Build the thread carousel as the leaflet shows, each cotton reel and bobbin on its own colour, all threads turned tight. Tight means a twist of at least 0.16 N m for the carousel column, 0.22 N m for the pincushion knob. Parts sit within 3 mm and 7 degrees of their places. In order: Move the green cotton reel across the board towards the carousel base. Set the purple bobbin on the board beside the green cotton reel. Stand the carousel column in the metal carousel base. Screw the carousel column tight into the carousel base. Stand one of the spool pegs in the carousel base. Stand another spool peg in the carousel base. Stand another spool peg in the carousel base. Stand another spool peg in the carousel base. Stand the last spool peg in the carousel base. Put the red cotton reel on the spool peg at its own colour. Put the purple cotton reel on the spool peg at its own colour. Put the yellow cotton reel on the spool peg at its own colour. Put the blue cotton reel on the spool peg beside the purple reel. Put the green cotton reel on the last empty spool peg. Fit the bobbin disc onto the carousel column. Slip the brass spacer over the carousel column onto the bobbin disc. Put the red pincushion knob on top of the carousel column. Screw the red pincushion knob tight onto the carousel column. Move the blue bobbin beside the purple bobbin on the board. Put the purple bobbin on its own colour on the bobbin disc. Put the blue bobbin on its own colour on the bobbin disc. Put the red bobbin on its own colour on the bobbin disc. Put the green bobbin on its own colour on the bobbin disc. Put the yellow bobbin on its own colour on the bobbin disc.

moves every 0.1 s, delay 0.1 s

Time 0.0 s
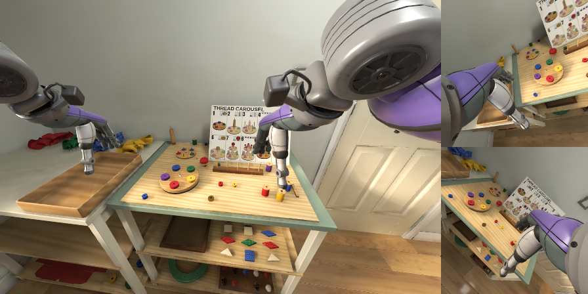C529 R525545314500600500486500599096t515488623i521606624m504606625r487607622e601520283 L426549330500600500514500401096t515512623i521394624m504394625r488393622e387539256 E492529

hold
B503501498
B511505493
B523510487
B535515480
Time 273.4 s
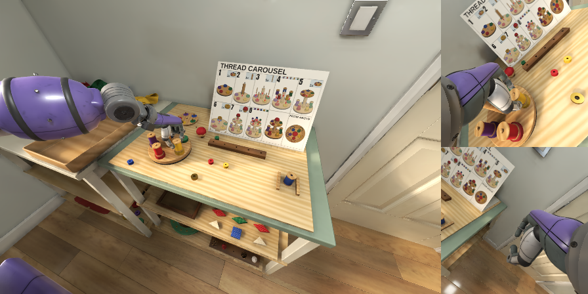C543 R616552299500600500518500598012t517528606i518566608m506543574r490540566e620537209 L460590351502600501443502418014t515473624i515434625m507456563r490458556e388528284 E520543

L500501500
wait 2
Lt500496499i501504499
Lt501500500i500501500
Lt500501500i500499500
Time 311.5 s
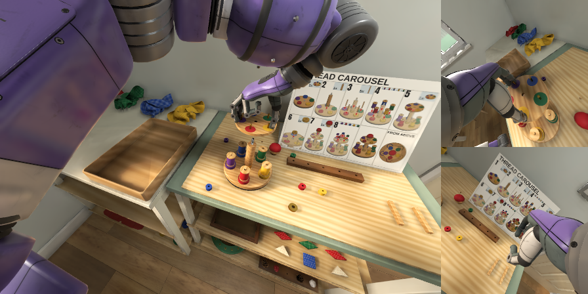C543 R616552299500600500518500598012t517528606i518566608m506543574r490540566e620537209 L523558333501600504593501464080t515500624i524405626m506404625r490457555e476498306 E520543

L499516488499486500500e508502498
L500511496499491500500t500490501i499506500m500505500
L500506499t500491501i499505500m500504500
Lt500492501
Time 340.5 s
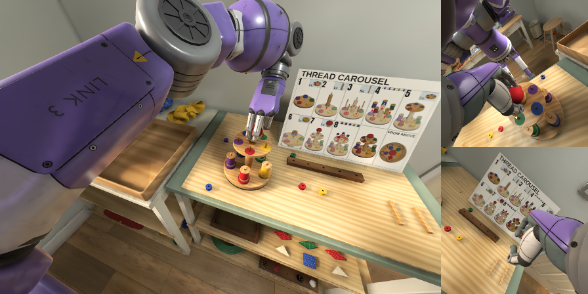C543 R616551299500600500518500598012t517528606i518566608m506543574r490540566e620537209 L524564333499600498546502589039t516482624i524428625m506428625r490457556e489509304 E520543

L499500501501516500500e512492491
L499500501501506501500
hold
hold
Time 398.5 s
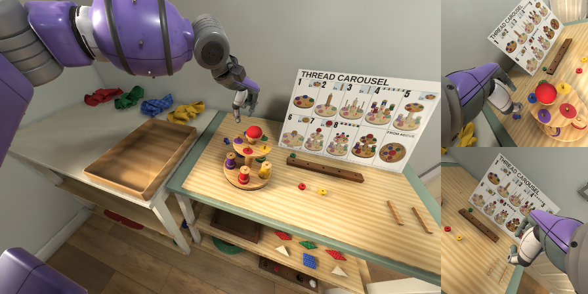C543 R616552299500600500518500598012t517528606i518566608m506543574r490540566e620536209 L516560354502600501424502435019t515477624i515429625m506457574r490460566e427509310 E520543

L477524547500493501500
L482539538500493500500e504518506
L487550529500493500500
L492556518500493501500
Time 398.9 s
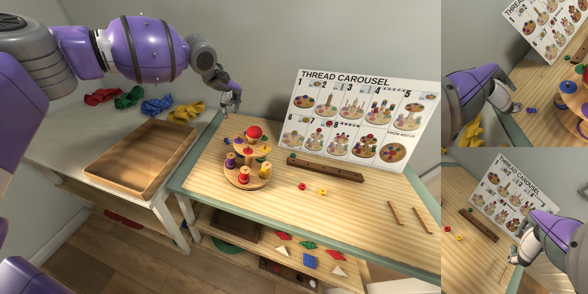C543 R616552299500600500518500598012t517528606i518566608m506543574r490540566e620536209 L508574371501600500431501427019t515477624i515429625m506457574r490460566e429517312 E520543

L495557510500493501500
L498548505501493500500e507516504
L499540502501493500500
L501526500500494500500
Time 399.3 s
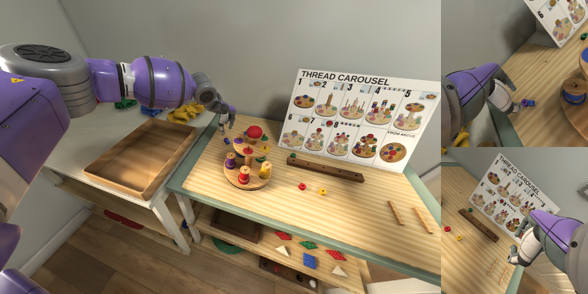C543 R616551299500600500518500598012t517528606i518566608m506543574r490540566e620536209 L507593373500600500438500421019t515477624i515429625m506457574r490460566e431523314 E520543

L501516500500496500500
L500507501
L500503500500499500500
hold
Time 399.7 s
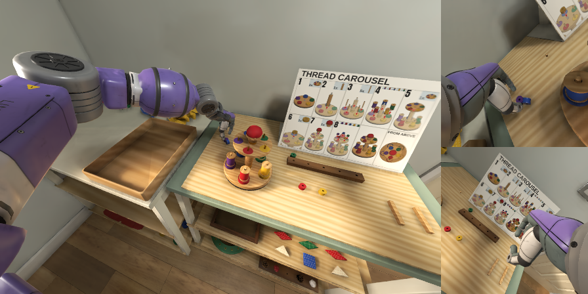C543 R616551299500600500518500598012t517528606i518566608m506543574r490540566e620536209 L507599374501600500442500418019t515477624i515429625m506457574r490460566e433526315 E520543

hold
L499503500
L499506500
L499509500
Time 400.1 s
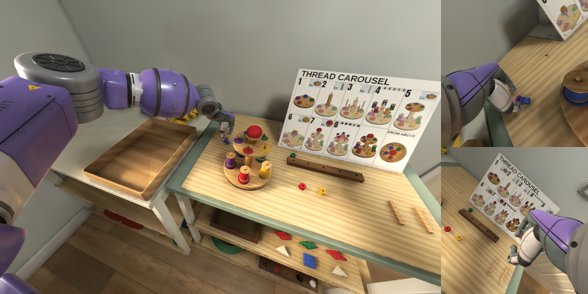C543 R616551299500600500518500598012t517528606i518566608m506543574r490540566e620536209 L507600374500600500442500418019t515477624i515429625m506457574r490460566e433527315 E520543

L500509500
L500507500
hold
L499501500
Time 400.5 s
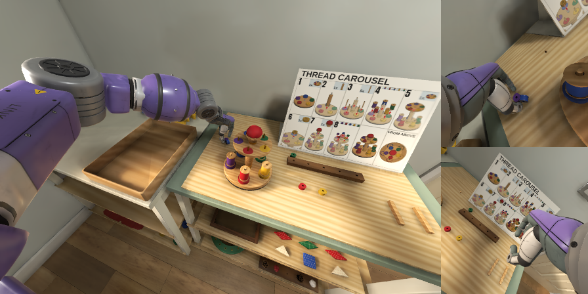C543 R616551299500600500518500598012t517528606i518566608m506543574r490540566e620536209 L507603374500600500442500418019t515477624i515429625m506457574r490460566e433528315 E520543

hold
hold
hold
L500500500500499500500t501496500i500503500
hold
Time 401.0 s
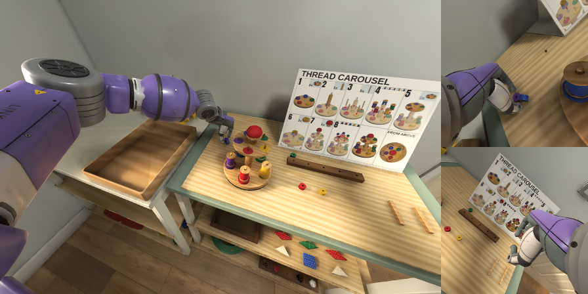C543 R616551299500600500518500598012t517528606i518566608m506543574r490540566e620536209 L506603374501600500443500418018t515476624i515430625m506457574r490460566e433529315 E520543

Lt500496500
Lt500497500i500503500
Lt500497500
Lt500497500i500503500
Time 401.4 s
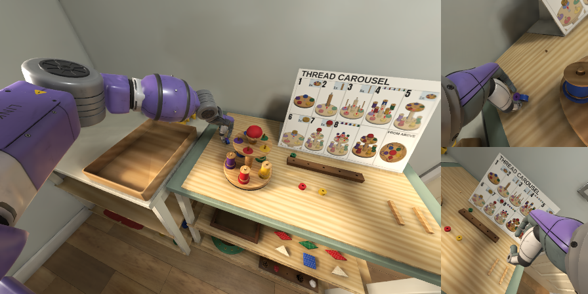C543 R616551299500600500518500598012t517528606i518566608m506543574r490540566e620536209 L506603374500600500443500418011t515471624i515433625m506457574r490460566e433528315 E520543

Lt500497500i500503500
Lt500497500i500503500
Lt500497500i500503500
Lt500499500i500501500
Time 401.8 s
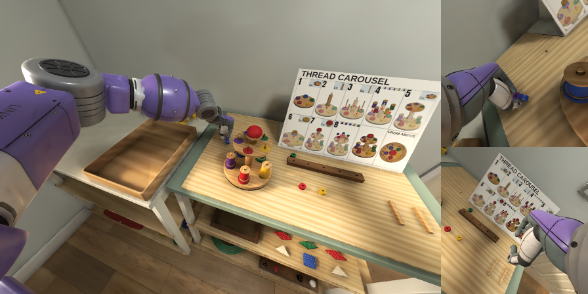C543 R616551299500600500518500598012t517528606i518566608m506543574r490540566e620536209 L506603374500600500443500418008t515469624i515435625m506457574r490460566e433528315 E520543

Lt500496499i500505499m500500498r500500498
Lt500494498i500506498m500500497r500500497
L500499500t500493498i501507498m500500497r500500497
L500496500500498500500m500500497r500500497
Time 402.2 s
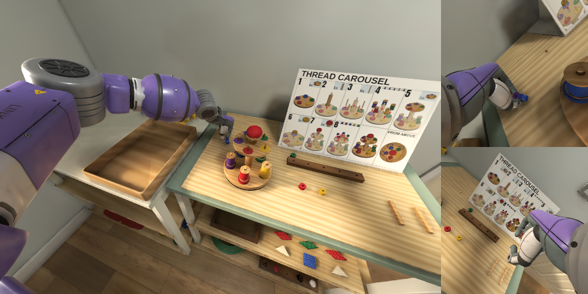C543 R616551299500600500518500598012t517528606i518566608m506543574r490540566e620536209 L506603374500600500443500418006t515468624i515437625m507457572r490460563e433528315 E520543

L498490498500496500500m500500497r500500497
L493484493500493500500m500500497r500500497
L486478485500491500500m500500497r500500497
L480473477500491500500e473480490
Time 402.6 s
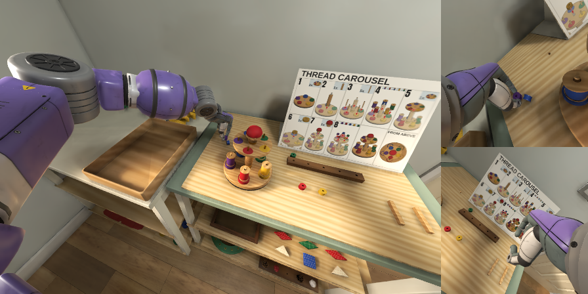C543 R616551299500600500518500598012t517528606i518566608m506543574r490540566e620536209 L504597370501600500451500413006t515468624i516437625m507456568r490460559e429525314 E520543

L479469469500491500500m500500497r500499499
L482466463500491501500
L489463460499491501500
L497460459499491500500t501493499m500499499r500499499
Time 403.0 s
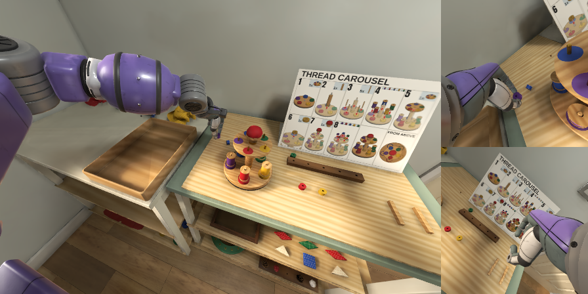C543 R616551299500600500518500598012t517528606i518566608m506543574r490540566e620536209 L496583356501600501463501407006t515468624i516437625m507456565r490459558e417517308 E520543

L508460460499491500500e502477495
L518461462499491501500e515472500
L526465467499491501500e527472504
L533469471499491501500
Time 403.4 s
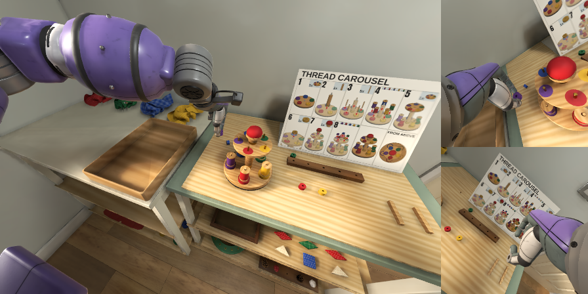C543 R616552299500600500518500598012t517528606i518566608m506543574r490540566e620536209 L502567341501600501476501403007t515468625i516437625m507456564r490458557e421507307 E520543

L532480478499491501500
L527492485499491500500
L518503492499492500500
L507508497500495500500
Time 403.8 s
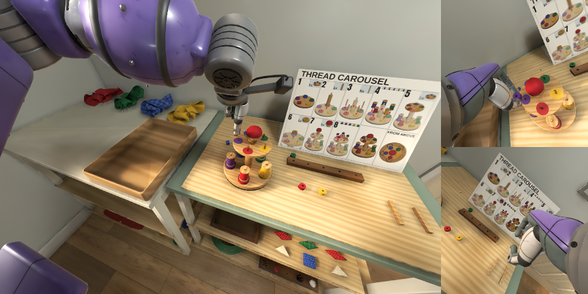C543 R616552299500600500518500598012t517528606i518566608m506543574r490540566e620536209 L513562334500600500488500401007t515468625i516437625m507456564r490458557e435502310 E520543

L501507500500497500500
hold
L500501500
Lt502493498
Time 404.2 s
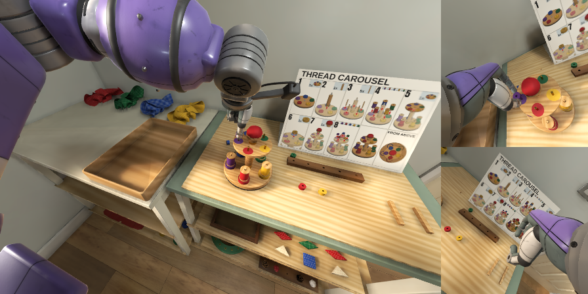C543 R616551299500600500518500598012t517528606i518566608m506543574r490540566e620536209 L513564334500600500491500400007t515468625i516437625m507456564r490458557e436503310 E520543

hold
L500500500499500500500
L499500500498500500500
L499501500498500500500
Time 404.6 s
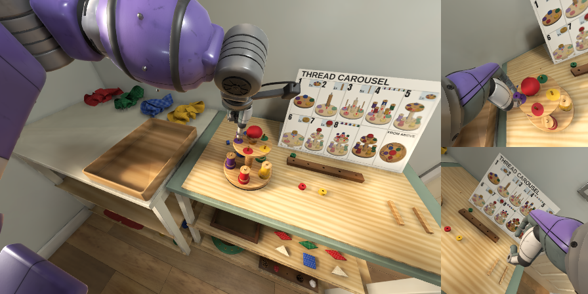C543 R616551299500600500518500598012t517528606i518566608m506543574r490540566e620536209 L513564333500600499491499400007t516468624i516437625m507456564r490458557e436503310 E520543

L499503500
L500504500
hold
hold
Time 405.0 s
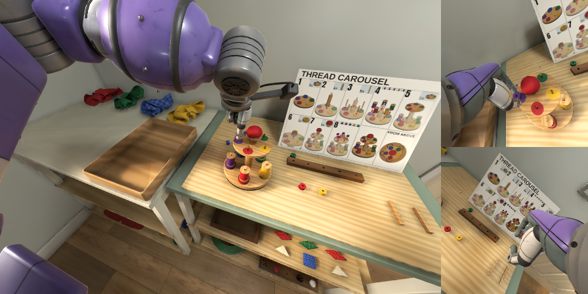C543 R616551299500600500518500598012t517528606i518566608m506543574r490540566e620536209 L513565333500600498491498400007t516468624i516436625m507456564r490458557e436504311 E520543

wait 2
L499501499
L499503499
L499504500
L500505500
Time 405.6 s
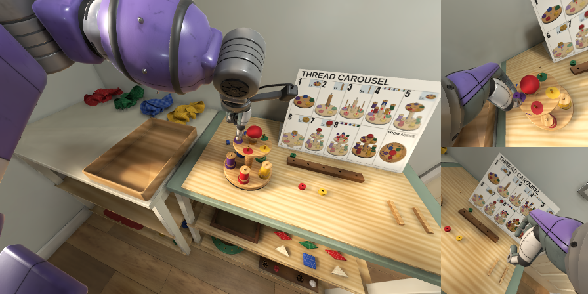C543 R616551299500600500518500598012t517528606i518566608m506543574r490540566e620536209 L513566333500600498491498400007t516468624i516437625m507456564r490458557e435504311 E520543

L500507500e502499500
L500509500
L500508500
L500506500t499500500i500501500r500500501
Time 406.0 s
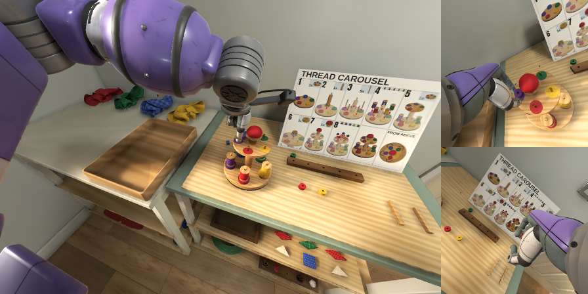C543 R616552299500600500518500598012t517528606i518566608m506543574r490540566e620536209 L513568333500600498491498400000t516463623i516440624m507456564r490458557e436504311 E520543

L500505500t499500500i500502500m500500501
Lt499500500i500503500
Lt500498499i501505499
Lt500497500
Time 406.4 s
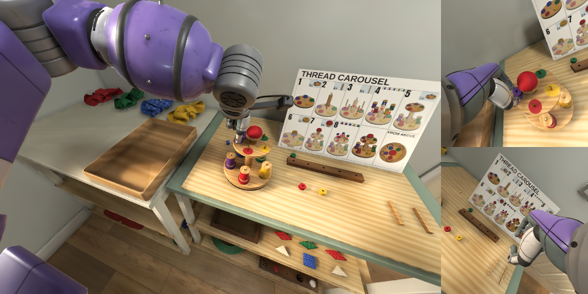C543 R616552299500600500518500598012t517528606i518566608m506543574r490540566e620536209 L513570333500600498491498400000t515462623i516440625m507456565r490458558e436505311 E520543

Lt500498500m500500499r500500499
Li500505499
L501500499t500499500
Li500505499
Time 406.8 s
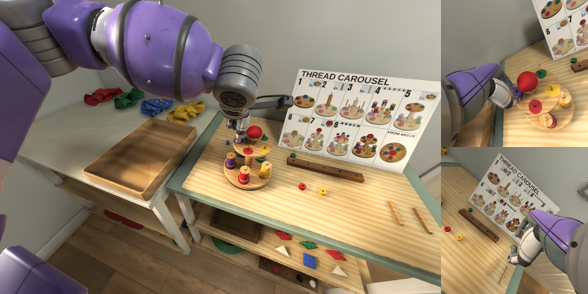C543 R616552299500600500518500598012t517528606i518566608m506543574r490540566e620536209 L513570333500600498491498400000t516460623i516440625m507456564r490458557e436505311 E520543

Lt500498499i501506498
L500500499i501506499
Lt500499500i501505499
L500499499t500501501i501504499m500500501r500500501
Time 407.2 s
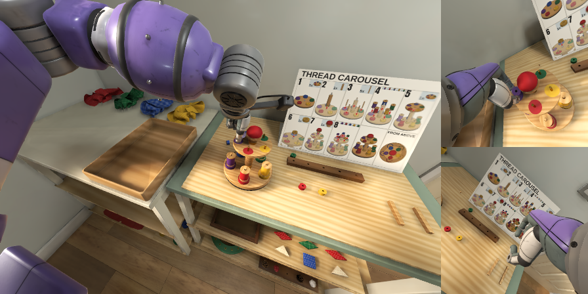C543 R616552299500600500518500598012t517528606i518566608m506543574r490540566e620536209 L513570333500600498491498400000t516459622i516441625m507456564r490458557e436505311 E520543

L499498499m500500502
L499497499t500501500
Lt500501500i500504499r500500501
Lm500500501
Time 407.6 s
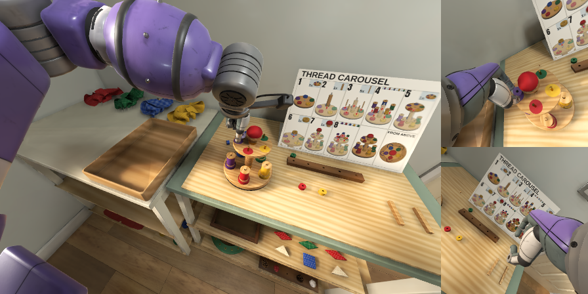C543 R616552299500600500518500598012t517528606i518566608m506543574r490540566e620536209 L513569333500600498491498400000t516460623i516440625m507456566r490458558e436505311 E520543

Lr500501501
Lm500500501r500501501
Li501504499
Lm499500501r500500501
hold
Lm500500501
hold
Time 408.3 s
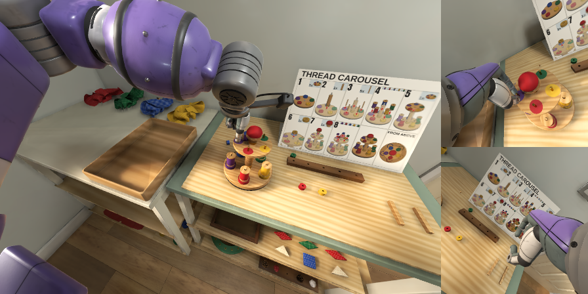C543 R616552299500600500518500598012t517528606i518566608m506543574r490540566e620536209 L513569333500600498491498400000t515460623i516440625m507456568r490459560e436505311 E520543

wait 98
Lt500501500
Lt500503500i500501499m500500501r500500501
Lt499510501i499495500m500500502r500501504
Lt500514501i499491500r500501505
Lt500513501i499490500m500500502r500501504
